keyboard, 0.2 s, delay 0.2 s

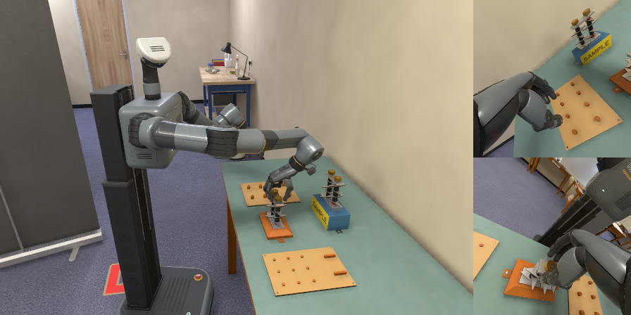R 154 599 982, 0 100 1, -99 0 11, 33, tips 17 22 123, 26 71 125, 6 71 125, -13 40 67. L 80 550 1276, 0 100 0, -99 0 -16, 35, tips 17 -21 124, 26 -72 124, 6 -73 124, -13 -40 67. Base. Camera 754, 0 40 91, 100 0 0

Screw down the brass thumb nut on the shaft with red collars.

R> x10 thumb 0 2 0 index 0 -2 0 middle 0 -2 0
